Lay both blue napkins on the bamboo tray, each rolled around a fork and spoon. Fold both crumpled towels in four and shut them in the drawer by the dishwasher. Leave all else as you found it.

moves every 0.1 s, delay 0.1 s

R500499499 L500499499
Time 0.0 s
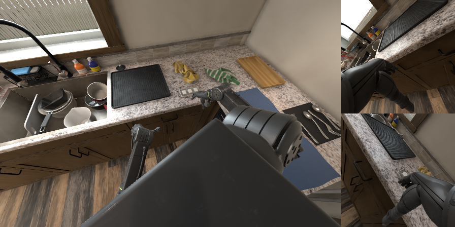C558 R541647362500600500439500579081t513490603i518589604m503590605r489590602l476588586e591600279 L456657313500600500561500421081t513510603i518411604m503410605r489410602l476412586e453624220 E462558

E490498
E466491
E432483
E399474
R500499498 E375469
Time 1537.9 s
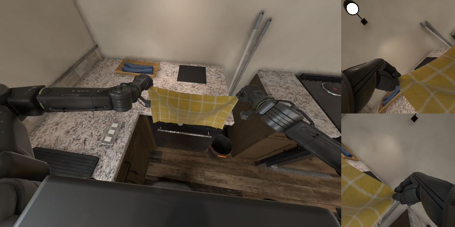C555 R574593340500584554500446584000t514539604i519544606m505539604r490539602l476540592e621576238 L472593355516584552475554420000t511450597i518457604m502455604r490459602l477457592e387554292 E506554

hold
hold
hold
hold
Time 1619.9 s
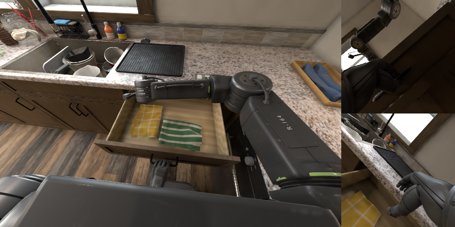C555 R471597353497596529492471595054t512506605i518572605m503573605r489573602l476575592e550556307 L493640278521570569480572433000t514460602i518454605m503460603r490460602l477453592e405613224 E506554

R538471505504501500500t500493500i500507500m500507500r500507500l500506498e527448495
R545476511504502500500t500498500i500502500m500502500r500502500l500502499e530448491
R553478516504504500500t500493500i500507500m500507500r500507500l500505498e536461489 Lr500501500
R559481519504505500500t500497500i500503500m500503500r500503500l500502499e541473487
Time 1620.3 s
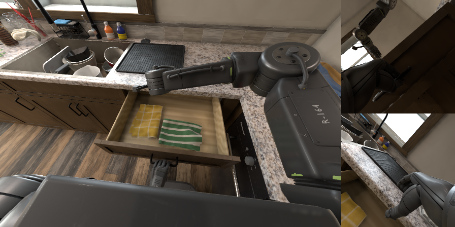C555 R484588356498594533494466594064t512501605i518578605m503578605r489578602l476579590e558539306 L493640278521570569480572433000t514460602i518454605m503460603r490460602l477453592e405613224 E506554

R562483519504505500500t500494500i500506500m500506500r500506500l500505498 Lt507471480i499524487
R564486518504505500500t500497500i500503500m500503500r500503500l500503499 Lr500502499
R562488513504504500500t500496500i500503500m500504500r500504500l500503498
R561490507504505500500t500497500i500502500m500503500r500503500l500502499e545498481 Li500523488
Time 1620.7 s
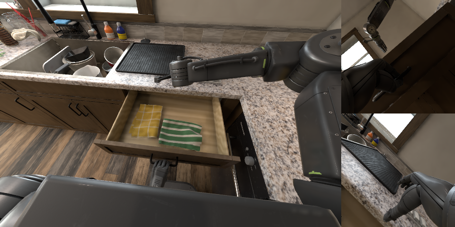C555 R504583362499593538499462593077t512495605i518584605m503584605r489584602l476584588e573532301 L493640278520570569480572433000t513460602i517454605m503460603r490460602l477453592e405613224 E506554

R559492501504504500500e542497479 Li500523488
R558493498504505500500t500498500i500502500m500502500r500502500l500503498e541498477
R556493495504504499500e540500475
R556494494504504499500t500498500m500502500r500502500l500502499e539502473
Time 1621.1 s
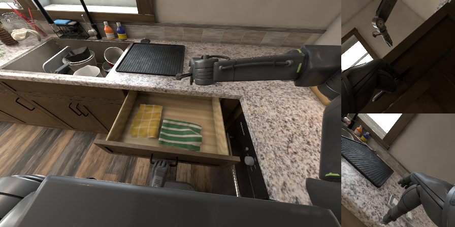C555 R523580364501591542503458591081t512492604i518586605m503586605r489587602l477585587e588531294 L493640278521570569480572433000t513460602i517454605m503460603r490461602l477453592e404613224 E506554

R557494493504504499500i500502499e538503471
R558495493504504500500i500503499m500502500e537505469
R558495492504505500500l500502499e536506467
R559496492504505500500t501499500i500504499r501501500e534508465
